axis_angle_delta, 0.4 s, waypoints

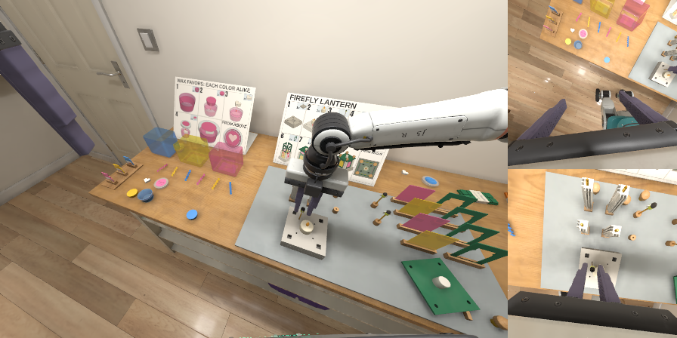R 407 -157 109, 1 -2 -100, -37 -93 2, 24. L 331 290 403, 0 0 -100, 18 -98 0, 128. Base. Camera 151 -3 542, 70 -3 -72, -4 -100 0

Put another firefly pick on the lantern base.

right position: -0.1 -2.4 3.4; rotation: 0.02 0.01 -1.00 5.0
left position: 0.0 0.0 0.0; rotation: -0.10 -0.10 -0.99 0.5
base: 0.0 0.0 0.0
